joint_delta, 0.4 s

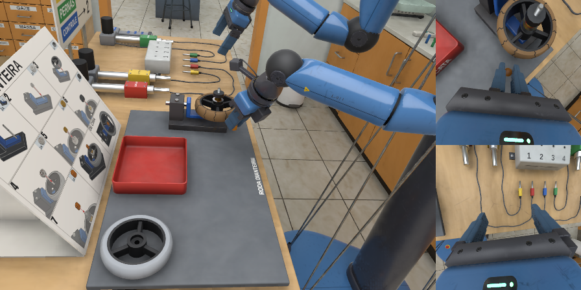R joints 29 1 112 0 -86 142, 474 -430 163, 40 -22 -89, 10 -96 28, 94. L joints -31 2 94 13 -68 154, 464 -69 79, 29 -43 -86, -82 -58 1, 17. Torso joints 830. Camera 617 651 532, -13 -80 -59, -99 9 10

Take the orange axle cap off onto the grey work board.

L496501417495582498517
